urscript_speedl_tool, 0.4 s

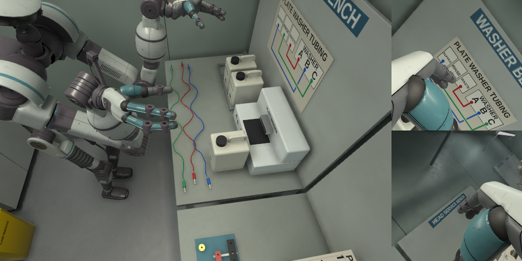R -73 420 367, 99 9 11, 14 -32 -94, 119, tips 21 -14 152, 30 130 154, 6 130 155. L 60 505 886, 75 18 -63, -62 -12 -77, 119, tips 21 14 152, 30 -130 154, 6 -130 154. Base. Camera 1894, -1 83 56, 100 1 0

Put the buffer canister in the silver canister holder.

speedl(in_tool([0.000, 0.000, 0.000, 0.00, 0.00, 0.00]), a=5) # right
rq_move(0) # right
set_thumb([0.000, 0.000, 0.000]) # right
set_index([0.000, 0.000, 0.000]) # right
set_middle([0.000, 0.000, 0.000]) # right
speedl(in_tool([0.000, 0.000, 0.000, 0.00, 0.00, 0.00]), a=5) # left
rq_move(0) # left
set_thumb([0.000, 0.000, 0.000]) # left
set_index([0.000, 0.000, 0.000]) # left
set_middle([0.000, 0.000, 0.000]) # left
set_base([0.094, -0.158, 0.000])
